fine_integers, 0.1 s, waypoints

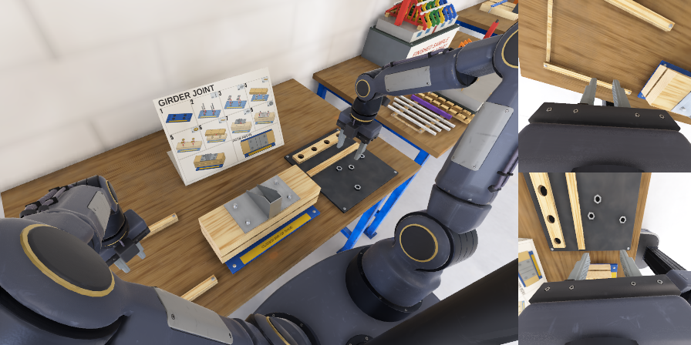R 395 -334 172, 0 0 -100, -99 -16 0, 56. L 377 325 171, 0 0 -100, 35 -94 0, 29. Base. Camera 33 234 760, 54 -36 -76, -52 -85 3
39479,-33446,17244,23943,-20270,-38,5585,37690,32540,17120,30913,5506,-31,2897,0,0,0

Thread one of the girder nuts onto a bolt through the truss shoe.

39545,-33721,16644,23882,-20332,7,2885,37589,32455,17093,30897,5652,24,2897,-17,-3,-2
